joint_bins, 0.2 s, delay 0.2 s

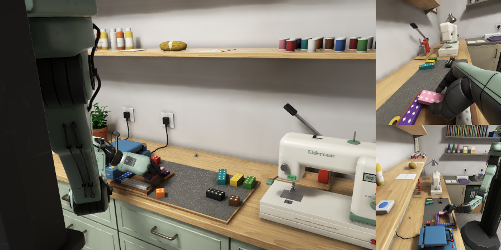R joints -32 22 76 -59 -98 140, 673 111 67, 67 -21 -71, -23 -97 7, 16, tips 19 31 149, 21 79 150, 8 54 76, -14 52 67. Torso joints 643. Base. Camera -400 -419 632, 90 31 -29, 31 -95 -4

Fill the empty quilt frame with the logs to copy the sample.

127 127 127 127 128 130 2 128 128 128 128 128 128 128 128 128 128 128 128 128 128 128 128
